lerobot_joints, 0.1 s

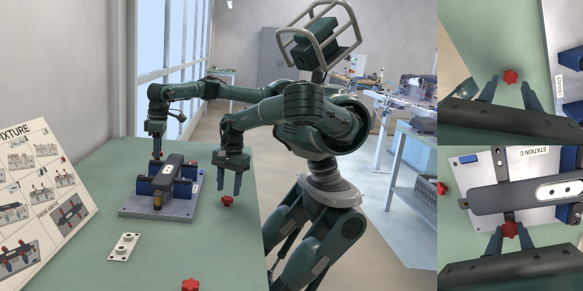R joints 96 11 -93 62 -84 91 -119, 563 -53 110, 0 0 -100, 18 98 0, 29. L joints 114 41 -121 126 97 -68 122, 353 150 57, 0 0 -100, 69 -72 0, 49. Torso joints 358. Base. Camera 622 1113 482, -22 -94 -28, -98 21 7
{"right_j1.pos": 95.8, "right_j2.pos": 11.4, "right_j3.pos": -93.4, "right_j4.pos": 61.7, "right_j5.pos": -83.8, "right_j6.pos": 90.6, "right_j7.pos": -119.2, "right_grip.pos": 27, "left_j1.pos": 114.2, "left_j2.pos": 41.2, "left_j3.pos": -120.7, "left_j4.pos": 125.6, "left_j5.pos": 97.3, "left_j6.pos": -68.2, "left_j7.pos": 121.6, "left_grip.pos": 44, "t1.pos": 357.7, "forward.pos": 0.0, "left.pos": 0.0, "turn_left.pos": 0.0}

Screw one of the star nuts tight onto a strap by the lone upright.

{"right_j1.pos": 96.3, "right_j2.pos": 11.4, "right_j3.pos": -94.5, "right_j4.pos": 61.8, "right_j5.pos": -83.0, "right_j6.pos": 89.9, "right_j7.pos": -90.7, "right_grip.pos": 0, "left_j1.pos": 114.1, "left_j2.pos": 41.2, "left_j3.pos": -120.7, "left_j4.pos": 125.5, "left_j5.pos": 97.3, "left_j6.pos": -68.2, "left_j7.pos": 121.6, "left_grip.pos": 44, "t1.pos": 357.8, "forward.pos": -0.1, "left.pos": 0.0, "turn_left.pos": 0.0}
